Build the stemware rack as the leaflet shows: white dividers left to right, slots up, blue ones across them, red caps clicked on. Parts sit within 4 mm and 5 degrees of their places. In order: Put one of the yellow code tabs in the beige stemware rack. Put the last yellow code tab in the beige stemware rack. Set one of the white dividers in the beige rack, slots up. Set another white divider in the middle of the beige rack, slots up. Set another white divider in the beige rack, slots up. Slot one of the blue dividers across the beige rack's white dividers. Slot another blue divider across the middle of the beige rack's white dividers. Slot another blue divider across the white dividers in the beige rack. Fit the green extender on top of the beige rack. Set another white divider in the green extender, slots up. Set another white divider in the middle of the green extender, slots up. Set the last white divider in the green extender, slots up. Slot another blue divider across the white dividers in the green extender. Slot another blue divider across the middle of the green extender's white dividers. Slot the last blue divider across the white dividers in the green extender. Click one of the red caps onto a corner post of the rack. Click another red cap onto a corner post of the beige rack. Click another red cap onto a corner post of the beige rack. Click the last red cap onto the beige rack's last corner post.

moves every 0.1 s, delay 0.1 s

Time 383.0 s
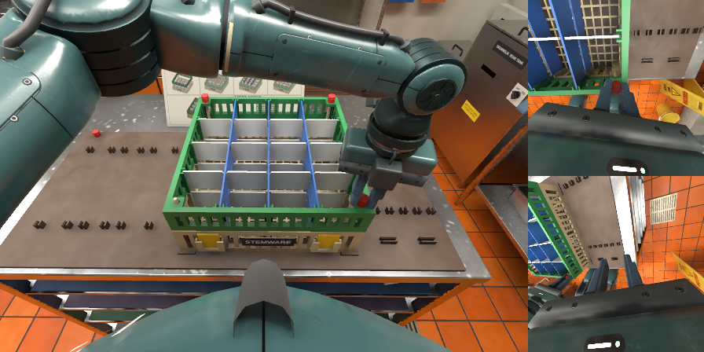C548 R618566346466594500594534500028e628524272 L543588314500600500597500474016e470518306 E500548

hold
L500499500500500500512
hold
hold
hold
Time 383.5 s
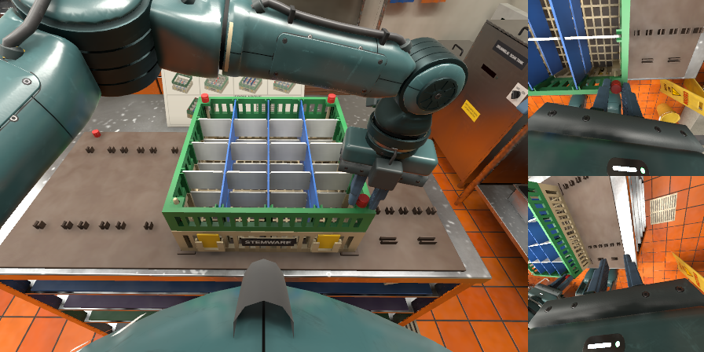C548 R618566346466594500594534500028e628524272 L543588314499600500596501474026e470518306 E500548

hold
hold
L500491500
L500483500e499489497
L500481500
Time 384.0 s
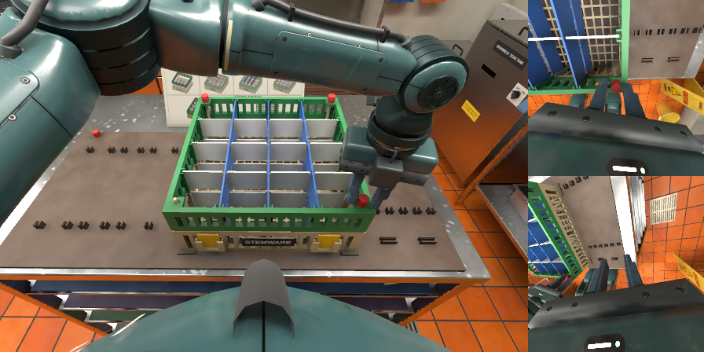C548 R617566346466594500594534500028e628524272 L543585314500600500597500474028e470516305 E500548

L500482500
L500489500
hold
hold
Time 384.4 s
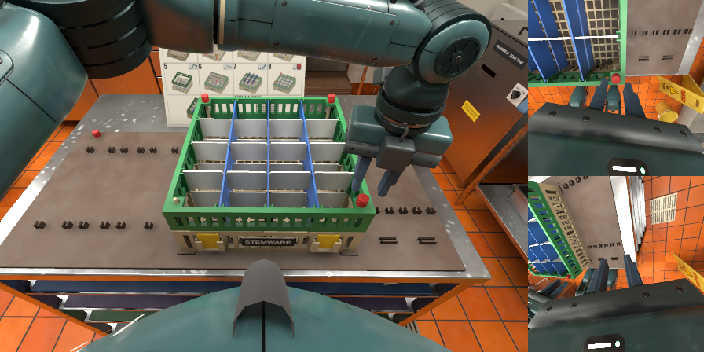C548 R618566346466594500594534500028e628524272 L543579314500600500597501474028e469513305 E500548

hold
B499503500
B499509500
B500515500
B500520500
